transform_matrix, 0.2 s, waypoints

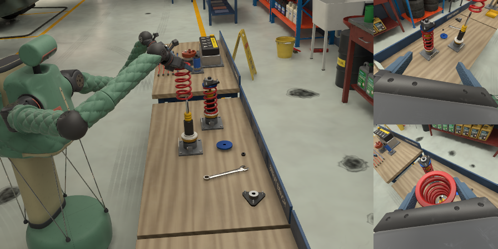R 833 97 1209, 33 75 -58, 92 -40 0, 84. L 588 527 1110, 74 -45 -50, -59 -79 -16, 110. Base. Camera 1389 -1640 1825, -27 85 -45, 96 27 -7
right matrix: 0.228 0.917 0.328 0.833 0.533 -0.400 0.746 0.097 0.815 0.005 -0.580 1.209; gripper: 0.084
left matrix: 0.320 -0.588 0.743 0.588 -0.414 -0.792 -0.448 0.527 0.852 -0.164 -0.497 1.110; gripper: 0.110
base: 0.000 0.000 0.000

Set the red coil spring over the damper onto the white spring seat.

right matrix: 0.204 0.936 0.285 0.838 0.539 -0.351 0.766 0.118 0.817 -0.003 -0.577 1.209; gripper: 0.072
left matrix: 0.319 -0.588 0.743 0.587 -0.415 -0.792 -0.448 0.527 0.852 -0.165 -0.496 1.110
